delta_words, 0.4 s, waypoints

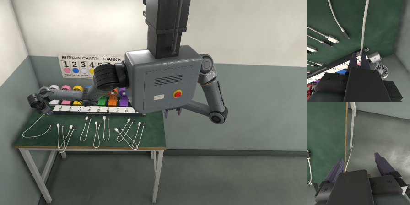R 208 1058 1166, 0 100 0, 93 0 36, 94. L -660 1043 1116, 1 87 49, -79 -29 54, 15. Base. Camera 1133, 4 63 77, 100 -7 0

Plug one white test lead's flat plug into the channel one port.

R right 0 L right 7 up 6 away 16 tipnear 8 cw 8 tipleft 9 close 15 B500500500
